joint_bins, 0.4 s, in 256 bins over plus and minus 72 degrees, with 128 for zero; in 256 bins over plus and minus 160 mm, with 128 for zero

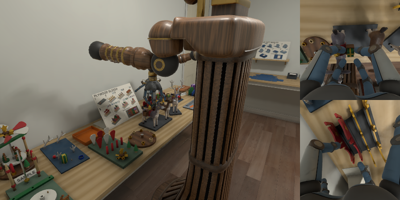R joints 64 84 -107 99 76 -68 -77, 693 -415 115, 13 1 -99, -43 90 -5, 86, tips 0 -53 179, 146 0 157, 0 52 179, -146 0 157. L joints 8 96 -108 121 86 -70 -114, 419 -116 194, -1 -1 -100, 68 -73 0, 44, tips 0 31 179, 32 0 179, 0 -32 179, -32 0 179. Torso joints 380. Base. Camera -367 931 711, 58 -74 -35, -79 -61 -2

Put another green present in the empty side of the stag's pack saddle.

128 128 128 128 128 128 128 113 128 128 128 128 128 128 128 128 128 128 128 128 148 134 129 141 129 129 146 56 128 128 128 128 128 128 128 128 128 128 128 128 130 128 128 128
